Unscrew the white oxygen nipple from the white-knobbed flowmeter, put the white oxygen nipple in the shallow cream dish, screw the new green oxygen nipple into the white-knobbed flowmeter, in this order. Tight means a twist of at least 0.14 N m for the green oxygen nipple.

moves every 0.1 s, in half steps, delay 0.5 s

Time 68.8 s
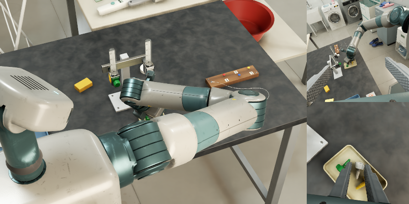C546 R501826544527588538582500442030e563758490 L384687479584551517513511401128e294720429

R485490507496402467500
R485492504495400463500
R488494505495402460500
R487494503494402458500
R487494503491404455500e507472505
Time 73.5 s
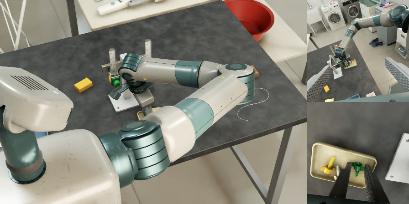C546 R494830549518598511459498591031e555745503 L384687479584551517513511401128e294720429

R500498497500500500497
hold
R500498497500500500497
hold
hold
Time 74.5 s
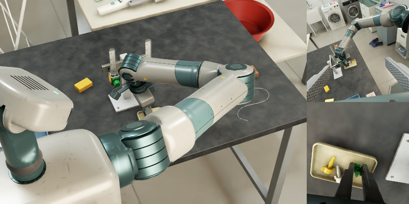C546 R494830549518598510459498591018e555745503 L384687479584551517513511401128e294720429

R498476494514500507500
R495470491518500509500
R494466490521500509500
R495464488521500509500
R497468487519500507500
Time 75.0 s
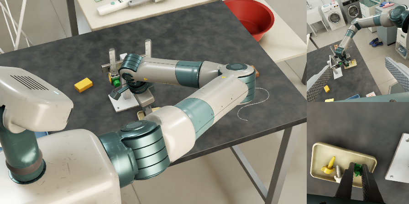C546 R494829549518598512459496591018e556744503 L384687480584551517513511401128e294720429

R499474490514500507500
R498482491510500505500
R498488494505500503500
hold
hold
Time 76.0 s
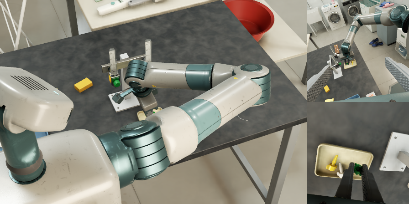C546 R493821546510595529460477589018e564740497 L384687479584551517513511401128e294720429

R501500492511496543500
R499500493505502553500
R502500496499510558500
R504500499489516559500
R505500503481522555500
R507498505472526550500
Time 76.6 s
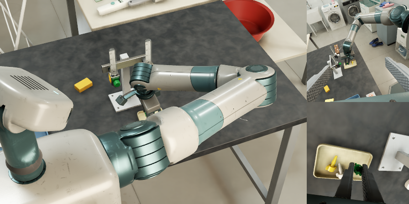C546 R493821546502594533460470587018e569738493 L384687480584551517513511401128e294720429

R506500508464530541500
R509502508458532531500
R508506506453528519500
R505508503452524509500
R501510502460516502500
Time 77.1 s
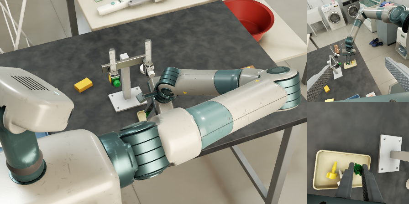C546 R494822545471590532478461589018e580729481 L384687479584551517513511401128e294720429

R497510500469512497500
R495508497480506498500
R492508496490504501500
R490508498497502505500
R486508499501500507500
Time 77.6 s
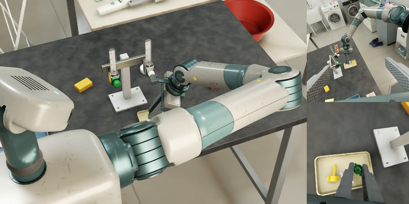C546 R496823547458589515503485599018e579729482 L384687480584551517513511401128e294720429

R486508499501500510500
R486508499501500510500
R489510499501500510500
R490510498501500507500
R493510498
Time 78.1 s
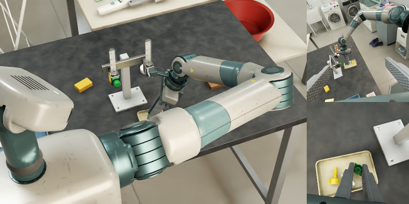C546 R495826547458590504508500600018e576733485 L384687479584551517513511401128e294720429

R495506497501500504500
hold
hold
hold
hold
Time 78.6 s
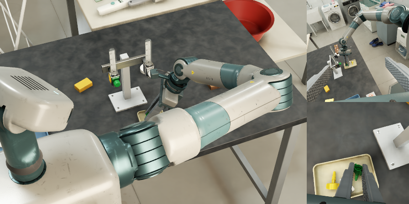C546 R492827548452588504508500600018e576734486 L384687479584551517513511401128e294720429

R499496498500500500490
R499490498
R496482501501506504500
R493472504502512512500
R488466508505524525500
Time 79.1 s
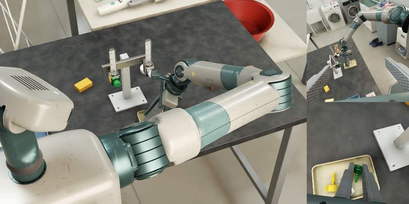C546 R492828548450587504508500600018e576735485 L384687479584551517513511401128e294720429

R483462514508536535500
R478460521513548547500
R479462525517554551500
R485470523516548544500
R493478519513536531500
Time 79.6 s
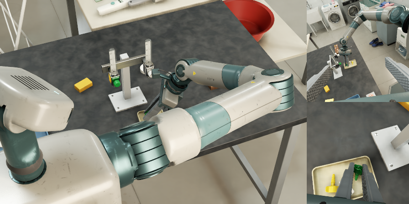C546 R491826548448585506512500599018e576734485 L384687480584551517513511401128e294720429

R498486513511524519500
R496488508509516514500
R497490505508514512500
R495490504506514510500
R494492502506514510500
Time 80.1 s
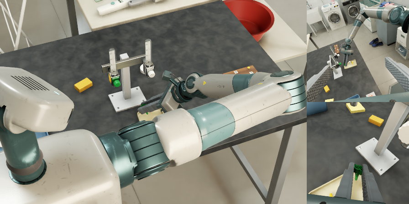C546 R487820552431566531541499591018e582729478 L384687479584551517513511401128e294720429

R497492503508514509500
R495492504508512509500
R498492504508512512500
R497490505509514514500
R498488507510520515500
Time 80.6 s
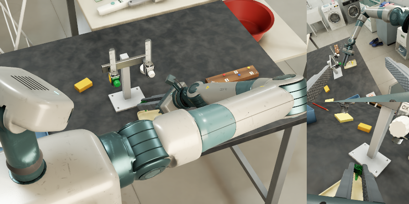C546 R487818554430557543551499586018e583730476 L384687480584551517513511401128e294720429

R501484510514524517500
R501482510517526517500
R502482512518528519500e494612421
R503476516520536520500
R505468522524550522500
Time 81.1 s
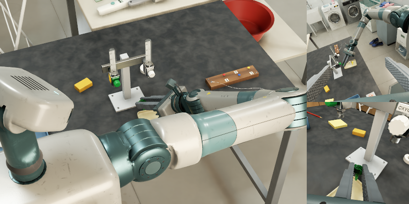C546 R486817556430550551559499581018e585737471 L384687479584551517513511401128e294720429

R513460528525566521500
R522454529523580515500
R530448530516588510500e402656449
R536448527510590505500
R535450523505586503500
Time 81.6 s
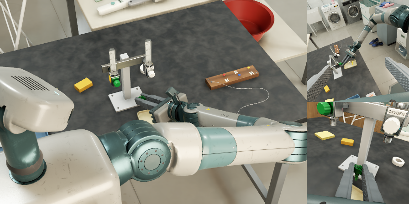C546 R486813558436535568573499568018e585755458 L384687479584551517513511401128e294720429

R531456515501574502500
R523462509500558500500
R514468504500540500500
R507476502
R503484500
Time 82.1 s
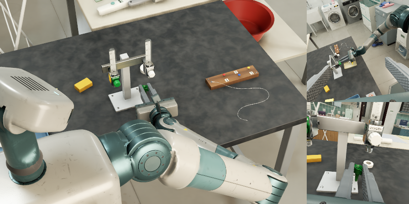C546 R491805565479521595598500522018e571784444 L384687479584552517513511401128e294720430

R502490499500504500500
hold
hold
hold
hold
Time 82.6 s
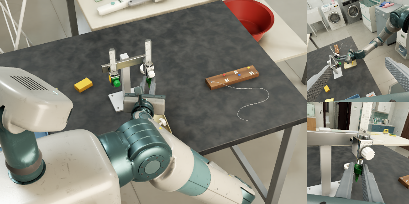C546 R494799567510521597599500489018e552800447 L384687479584551517513511401128e294720429

R500494497
R500492497
R500490497
R502488499
R500488500
R500488500
R499488498
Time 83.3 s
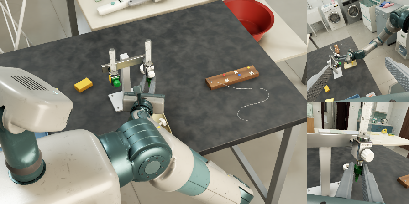C546 R495798567511521597599500488018e551801448 L384687479584551517513511401128e294720429

R500490497
hold
R500492497
hold
hold
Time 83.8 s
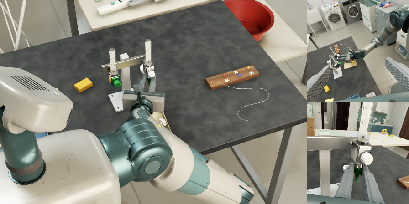C546 R495797567511521597599500488018e552800449 L384687479584551517513511401128e294720429

R499492498502492499500
R499492498502484499500
R497492500503468500500
R496494498503454500500
R494494500503440500500
R493494498503430500500
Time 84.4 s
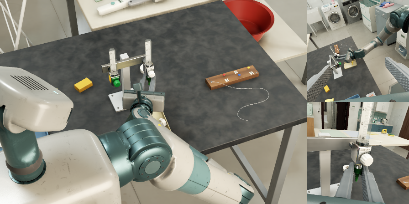C546 R495796567511521597599500488018e552800449 L384687480584551517513511401128e294720429

R492494496500422500500e611354501
R493494495500420500500e587366507
R492494494500418500500
R492494494501420502500
R494494492500420500500 L497500497
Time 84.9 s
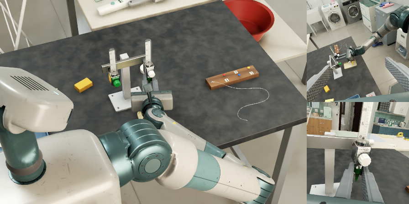C546 R494796567489521597599500511018e567787448 L384687479584551517513511401128e294720429

R494494492500420500500
R494492492502424499500
R496492493503428500500e462506585
R496492493501432502500e443538585
R496492493501434502500e423564586 L498498494
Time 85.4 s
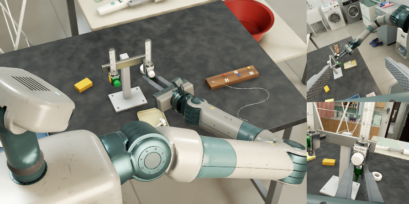C546 R492796566439521577579500562018e585762450 L384687480584551517513511401128e294720429

R496494493500436500500e407572592
R498496494500442500500
R498498494500452500500
R499500496501466502500
R499500496501480502500
